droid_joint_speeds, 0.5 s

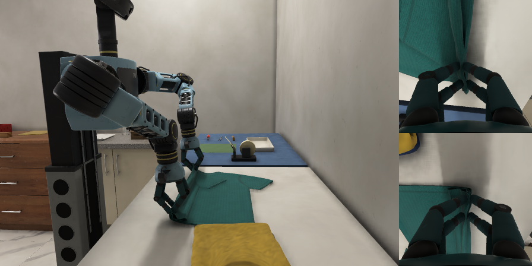R joints 89 65 -125 139 -125 66 83, 305 -208 824, 10 0 -100, -100 1 -10, 1, tips 19 -3 130, 19 14 130, -19 10 128, -19 -7 128. L joints 89 61 -125 138 56 -67 85, 305 193 825, 9 0 -100, -100 0 -9, 1, tips 18 2 129, 19 -15 130, -19 -10 127, -19 7 127. Torso joints 703. Base. Camera 476 -994 1173, -11 98 -17, 99 11 -3

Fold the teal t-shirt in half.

[-0.15, 0.01, 0.06, -0.01, -0.04, 0.01, 0.00, 1.00, 0.000, 0.000, 0.000, 0.000, 0.000, 0.000, 0.000, 0.000, 0.000, 0.000, 0.000, 0.000, -0.09, 0.00, 0.00, -0.02, -0.04, 0.02, 0.01, 1.00, 0.000, 0.000, 0.000, 0.000, 0.000, 0.000, 0.000, 0.000, 0.000, 0.000, 0.000, 0.000, 0.002, 0.000, 0.000, 0.000]
